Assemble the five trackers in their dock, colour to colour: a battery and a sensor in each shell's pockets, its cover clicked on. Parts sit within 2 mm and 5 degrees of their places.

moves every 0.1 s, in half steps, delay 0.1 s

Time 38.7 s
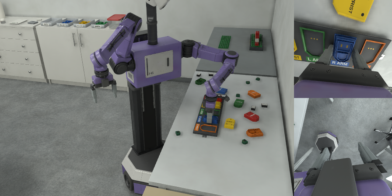C529 R437682578500600500410500456094e474605651 L581745618500600500469500405061e624680690

L515458507500508500487
L547474520500522500500
L585486532500540500500
L627496550501558502500
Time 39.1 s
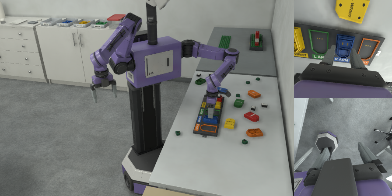C529 R437682578500600500410500456094e474605651 L583738619500600500464500407048e625676692

L655498563500572500500
L670500571500578500500
L675500573500582500500
L677500573502582499500e510490596
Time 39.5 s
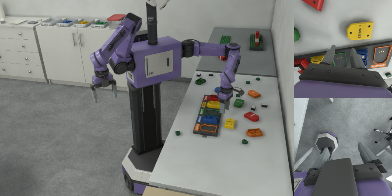C529 R437681579500600500410500456094e474605651 L607738629500600500433500426048e631673709

L680500574502584499500e503496583
L680500574501584497500e501498570
L680500574499584498500e500500555
L677502573499584498500
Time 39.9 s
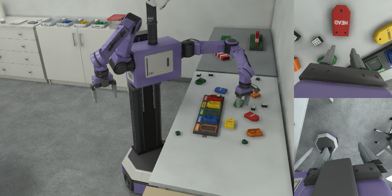C529 R437681578500600500410500456094e474605651 L637738641500600500406500466048e632671724

L670508571500580500500
L645518560501568497500
L615526545499554498500
L570526527499534498500
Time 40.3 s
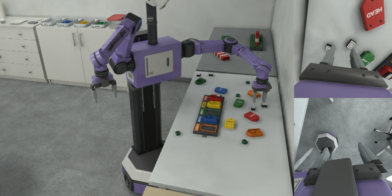C529 R437681579500600500410500456094e474605651 L666739653499600500401499511048e632671729

L536522513499518498500
hold
hold
L500502500
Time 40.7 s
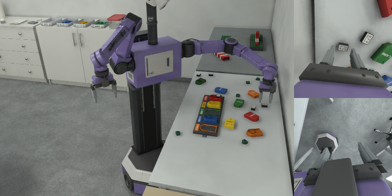C529 R437681579500600500410500456094e474605651 L675743657500600500403500526048e632672727

hold
hold
hold
L499520498
L499536498
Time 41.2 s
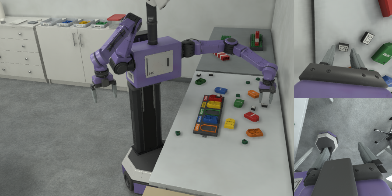C529 R437681579500600500410500456094e474605651 L675743657500600500403500526048e632672727

L499536498
L500522500500500500460
L500508500500502500460
L500502500500500500460
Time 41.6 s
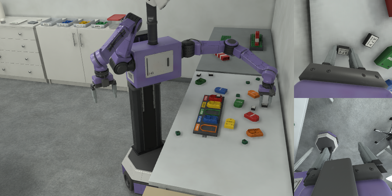C529 R438681578500600500410500456094e474605651 L675749656500600500403500526033e632673726

hold
L500496500
L500472500
L496446499500502500500
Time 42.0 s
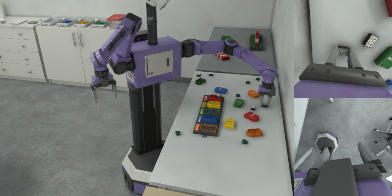C529 R437682579500600500410500456094e474605651 L675748656500600500403500526033e632673726

L480432492500512500500
L456434481500524500500
L415450461502544499500
L375466443502564499500
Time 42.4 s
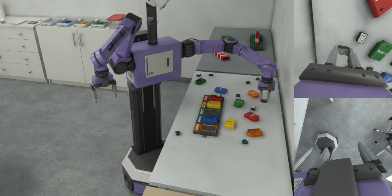C529 R437681579500600500410500456094e474605651 L671738655500600499406501534033e632671728

L346482432503580501500
L331492425501588502500e502498470
L324498423501592502500
L319500422501592502500
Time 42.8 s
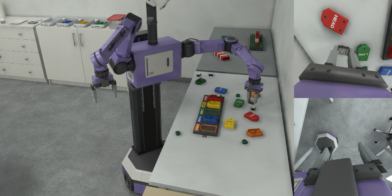C529 R437682579500600500410500456094e474605651 L646735643501600500430500571033e632669726

L319500422501594502500
L319500422499594503500
L321500422499594503500e483492396
L324500423499592503500e473494384
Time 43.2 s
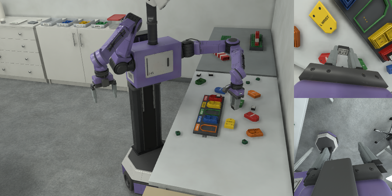C529 R437681579500600500410500456094e474606651 L616735630501600500477500597033e631668714

L341502430499582503500e469500390
L364504441500570500500
L406510460498548501500
L445514476498528501500
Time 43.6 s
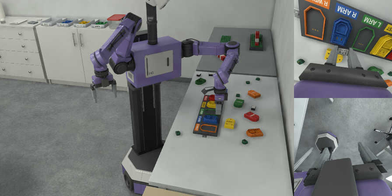C529 R437681578500600500410500456094e474605651 L590735619501600500523500597033e627667695

L478516491
L492514496
hold
hold
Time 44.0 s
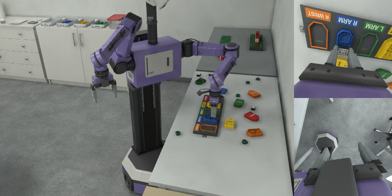C529 R437681579500600500410500456094e474605651 L586737617500600499531500595033e624668690

hold
L500500500
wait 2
L502508499
L502514499
L502522499
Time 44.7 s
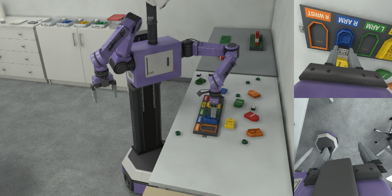C529 R437681579500600500410500456094e474605651 L586738617500600499531501595033e624668690

L500524500
L500528500
L500526500
L500526500
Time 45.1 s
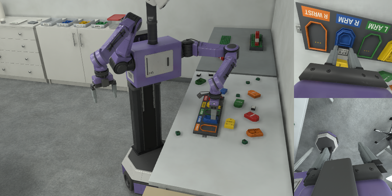C529 R437681579500600500410500456094e474605651 L586741617500600499531501595033e624669690

L500524500
L500510500
L501494502
L501492502
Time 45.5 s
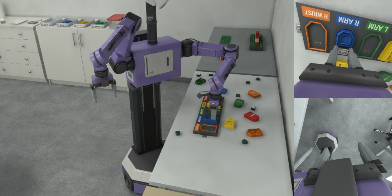C529 R437682579500600500410500456094e474605651 L586741617500600499531501595033e624669690

hold
L500492500
hold
hold
